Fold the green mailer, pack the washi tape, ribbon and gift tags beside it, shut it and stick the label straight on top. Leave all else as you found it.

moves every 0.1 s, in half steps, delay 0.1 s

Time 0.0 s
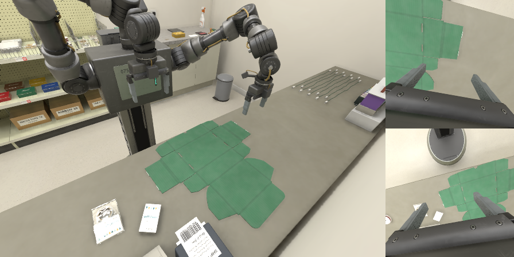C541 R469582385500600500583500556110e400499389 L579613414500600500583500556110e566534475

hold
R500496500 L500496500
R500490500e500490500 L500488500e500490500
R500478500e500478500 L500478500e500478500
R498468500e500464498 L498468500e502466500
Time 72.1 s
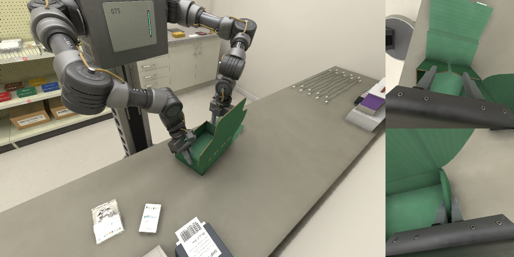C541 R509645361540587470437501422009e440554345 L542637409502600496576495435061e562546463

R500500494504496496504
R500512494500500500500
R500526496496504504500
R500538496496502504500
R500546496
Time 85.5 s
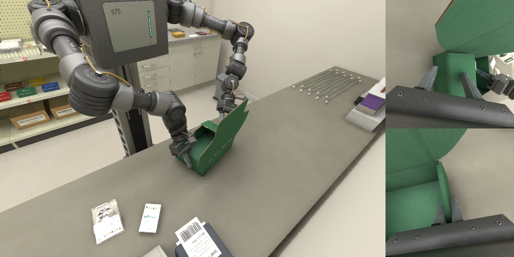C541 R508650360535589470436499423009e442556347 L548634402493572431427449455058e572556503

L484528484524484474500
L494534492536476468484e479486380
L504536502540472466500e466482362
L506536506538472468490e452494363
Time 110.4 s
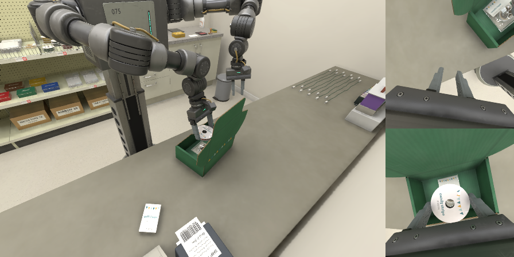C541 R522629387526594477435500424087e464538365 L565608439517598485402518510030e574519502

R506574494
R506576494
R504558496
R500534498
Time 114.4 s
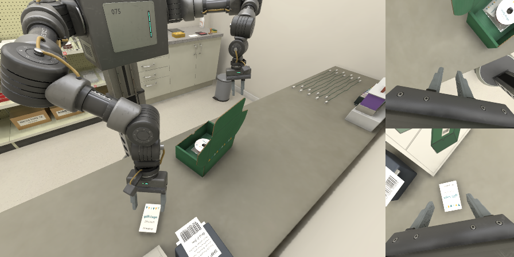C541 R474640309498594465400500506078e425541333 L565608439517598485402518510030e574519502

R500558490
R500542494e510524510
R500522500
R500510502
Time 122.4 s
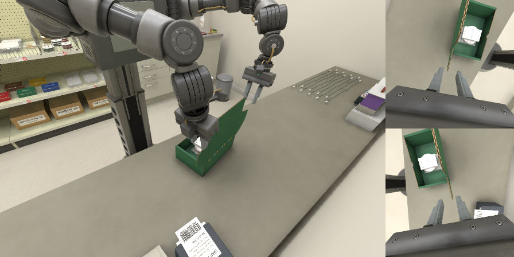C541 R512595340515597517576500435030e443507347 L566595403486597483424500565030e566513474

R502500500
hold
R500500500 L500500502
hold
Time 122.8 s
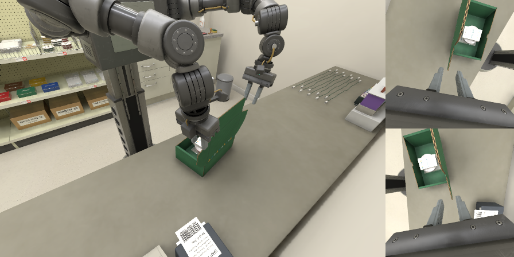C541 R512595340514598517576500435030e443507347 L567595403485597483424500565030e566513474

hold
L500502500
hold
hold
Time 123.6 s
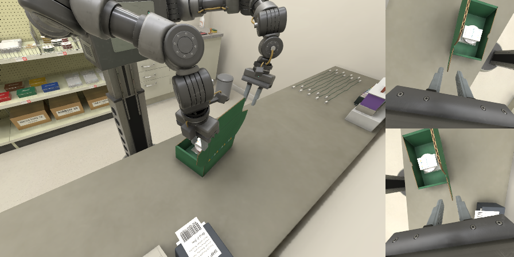C541 R512597341515597517576500435030e443508347 L566598403486598483424500565030e566514474

R508548506 L494548490
R506546506 L494546490
R504536506 L494536494
R502522504500500500470 L496522496500500500469
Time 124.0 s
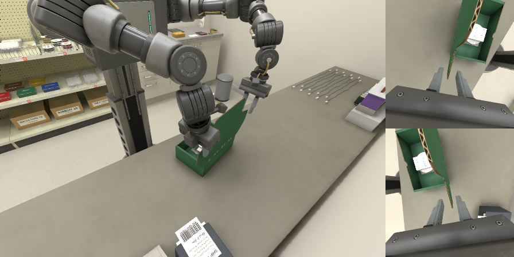C541 R514607342514598517576500435030e446514348 L565607401485597483424500565030e566519472

hold
R500502502
hold
L500500500
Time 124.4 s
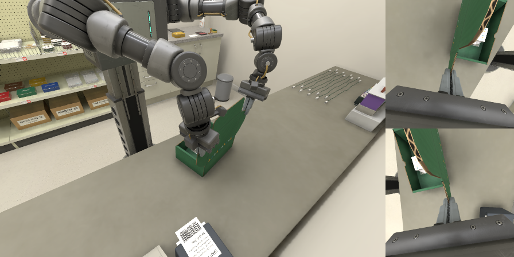C541 R514609342514598517576500435002e447516348 L565609401485597483424500565002e566521471

hold
R500500500500502498500 L500500500500498500500
R498500504500510498500 L496500502500490500500
R494500506500520500500 L492500506500480500500
R490500512500534500500 L488500508500466500500
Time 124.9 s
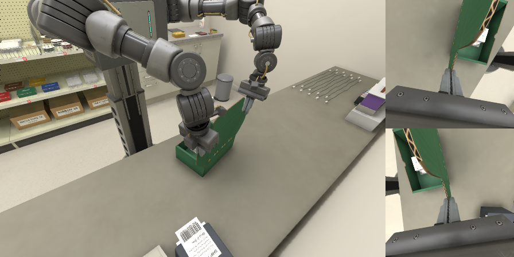C541 R514609342515598516574500433002e446516347 L565609401486598483422500563002e566521471

R488500516500548500500 L482500510500454500500
R488500522500558500500 L476500510500442500500
R488500524502564500500 L472500508500434500500
R490500528502570500500 L470500504500430500500
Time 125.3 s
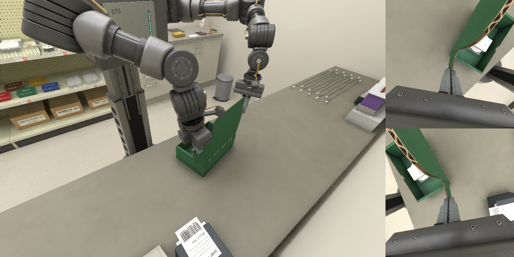C541 R512609345519598510549499413002e440517343 L561609403492597479407500536002e569523476

R492500530500572500500e492504494 L470500500500428500500
R496500530500572500500e504504502 L470500498500428500500
R502500530500572500500e516506510 L470500494500430500500
R506500530502570500500e524506516 L472500492502430500500e479494454
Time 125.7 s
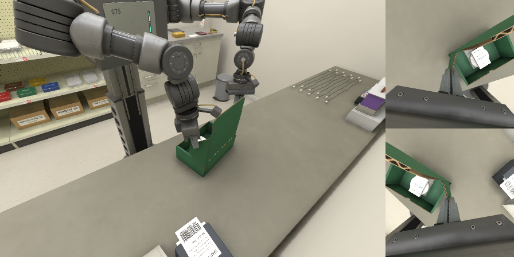C541 R510608352522597498494499400002e439518342 L555609403505597478402501479002e568526474

R508500528502568500500 L472500488502432500500e473480446
R510500526500562500500 L476500486500436500500e471472448
R512500522500560500500 L478500484500440500500e467470446
R512500520500552500500 L482500486500448500500e467472450
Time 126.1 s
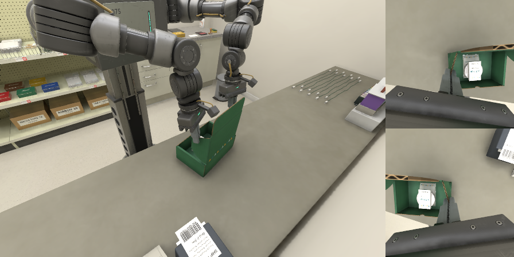C541 R512608357520597489454500411002e444519345 L550609401514597482419500441002e564522466

R510500516500544498500 L486500488500458498500e472472460
R500506518492530490500 L484506498492470492500e480484472
R488512520484516482500 L480512508484484482500
R478518522478504474500 L474518520478496474500
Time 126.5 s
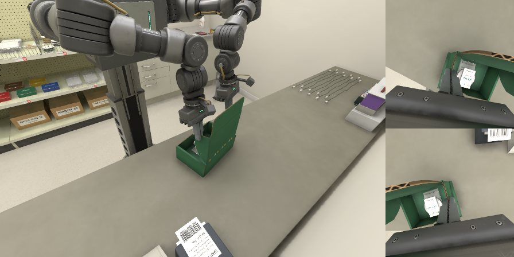C541 R513609360518597482428500431002e450521349 L547609399521597485442500419002e559517458

R472524522474498470500 L472522524476502470500e482508472
R470528522472496468500 L474528524474504466500e463504450
R472532520472494470500 L474532522476504468500e443504429
R474540520480494478500e524532520 L474540524482506476500e439516427
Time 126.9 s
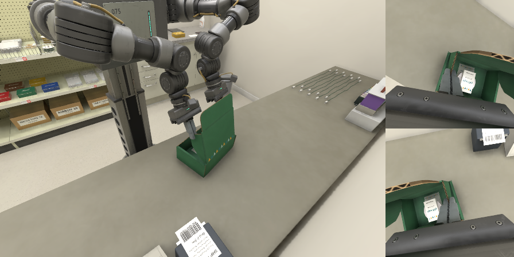C541 R508613365537586465428503431002e448525348 L542614404540586469442497418002e555519452

R474546522488494486500e528522526 L474546524490506486500e447534439
R472556522492492494500e524530524 L476556524496508492500e461552454
R476558518494492500500e514540516 L480556522500508494512e462552464
R486540510 L488540514e478528478
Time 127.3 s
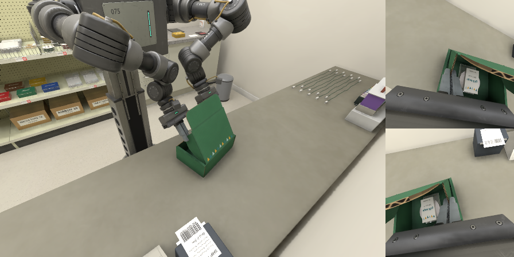C541 R503621369551574456431504427003e454531353 L537622408551574457438496422002e543525438

R494522504
hold
L500500502502500502503
L494488506e482480486
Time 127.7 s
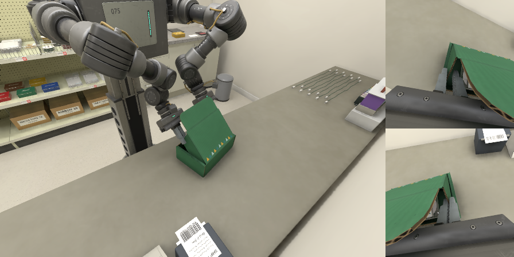C541 R501626370552572455433503426002e456535355 L535627410551574456437498423014e540529435

L486474516e462460474
L484454536500494506500e454434475
L495436558500488512492e474410496
L521430568500476524500e541396556
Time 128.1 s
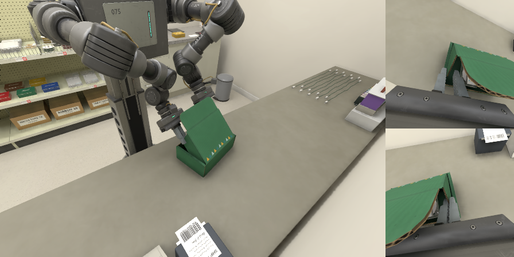C541 R501626370552573455433503426002e456535355 L533622414550575457437497422017e534521432

L539432560500464534491e607402621
L536438528503450544500e628426654
R502506500502500504500 L522440496505442552495e598444645
L502444468507440554500
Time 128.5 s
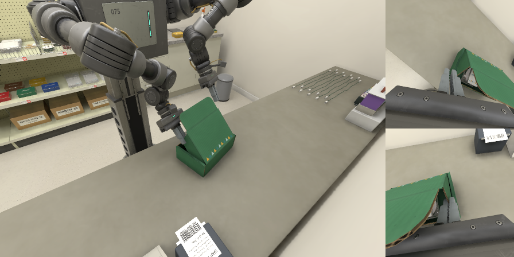C541 R501626370552573455433502426002e456535355 L538607425542585468460486409005e549502451

R496504496 L485446450507442550500
L461458430506460536500
L441474415504480520500
L429490409504494508500e439498419
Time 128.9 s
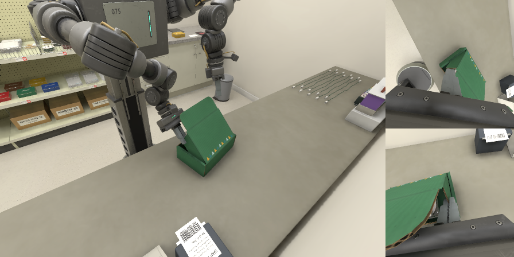C541 R501626370552573456433503426002e455535354 L535597416520597484503483401000e555495464

L429500413504498504500e433502417
L443502435502500502500
L466502460
R500504500 L486502484
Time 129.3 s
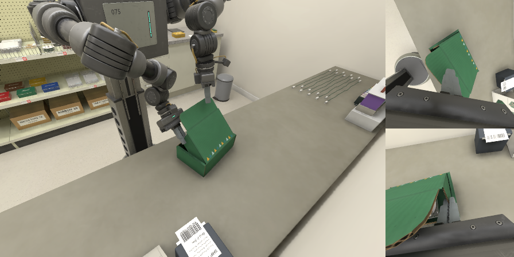C541 R501626370553573456434503425002e455535354 L521596398516598487506486401000e541495447

hold
hold
L500500500
hold
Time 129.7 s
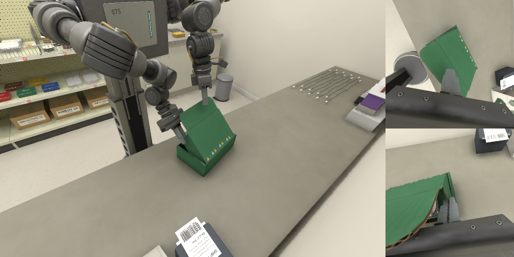C541 R501626370552573456433502426002e455535354 L520596397516598487506486401000e541496446

hold
L500500498
L500498498
hold
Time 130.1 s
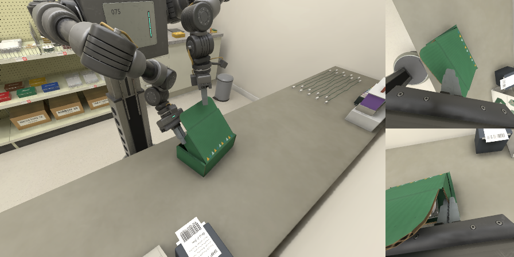C541 R501626370552573456433503425002e455535354 L520596396516598487506486401000e541496446

hold
hold
R500500500500500500500
hold
hold
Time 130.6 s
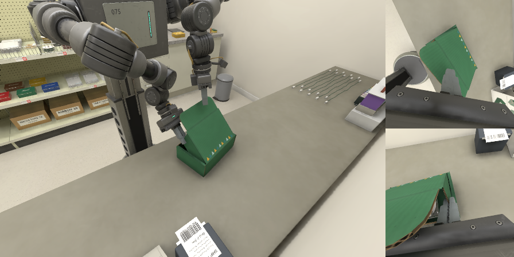C541 R501626370552573456433502425002e456535355 L520596396516598487506486401000e541495446

R500500498
R500500498500500500512
hold
hold
